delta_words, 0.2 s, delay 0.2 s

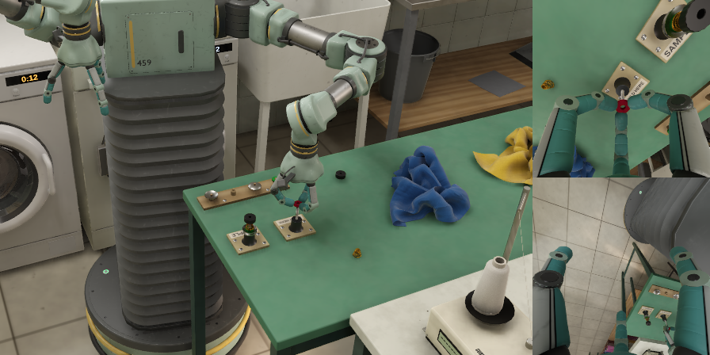R -381 860 1483, 0 100 0, 97 0 23, 142, tips 0 -82 147, 71 41 147, -71 41 147. L 117 1044 1333, 0 100 0, -100 0 1, 15, tips 0 19 132, 12 -7 132, -11 -7 132. Camera 1118, 2 59 81, 100 -4 0

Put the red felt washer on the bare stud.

L right 1 down 5 away 2 close 14t500497499i496502498m502502498
